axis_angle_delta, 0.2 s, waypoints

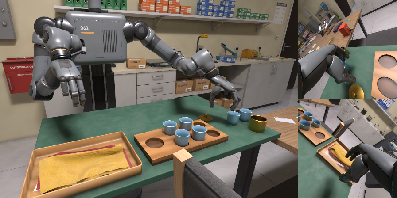R 434 -151 179, 0 0 -100, 99 17 0, 61, tips 17 8 124, 27 85 125, 6 86 125, -13 40 67. L 544 428 101, 0 1 -100, -71 -70 -1, 65, tips 16 -6 124, 27 -88 124, 6 -87 124, -13 -40 66. Base. Camera 1052 -159 381, -86 39 -34, 42 91 1

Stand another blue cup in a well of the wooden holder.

right position: 0.0 0.0 0.0; rotation: 0.01 -0.28 0.96 0.8; gripper: 6.2; thumb: 0.0 0.0 0.0; index: 0.0 0.0 0.0; middle: 0.0 0.0 0.0; ring: 0.0 0.0 0.0
left position: 0.3 6.1 -0.9; rotation: -0.44 -0.27 -0.86 0.6; gripper: 6.5; thumb: 0.0 0.0 0.0; index: 0.0 0.0 0.0; middle: 0.0 -0.1 0.0; ring: 0.0 0.0 -0.2
base: 0.0 0.0 0.0
